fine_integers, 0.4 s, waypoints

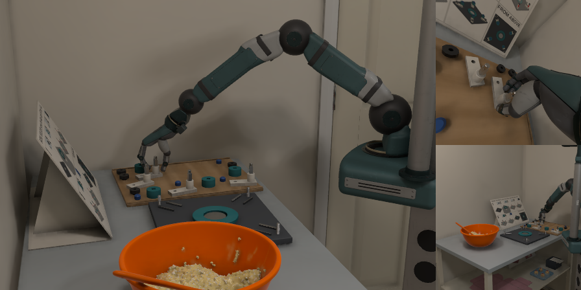R 700 241 39, 0 0 -100, 94 33 0, 34, tips 15 23 124, 24 71 125, 6 71 125. Base. Camera -313 1590 606, 48 -83 -28, -86 -50 0
69963,24084,3940,-18179,-25613,-14,3363,1517,2262,12419,2373,7124,12510,607,7126,12490,0,0,0

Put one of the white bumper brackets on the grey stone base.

69951,24086,3949,-18152,-25612,-27,2350,1522,2867,12421,2373,6563,12513,605,6562,12491,20,0,5
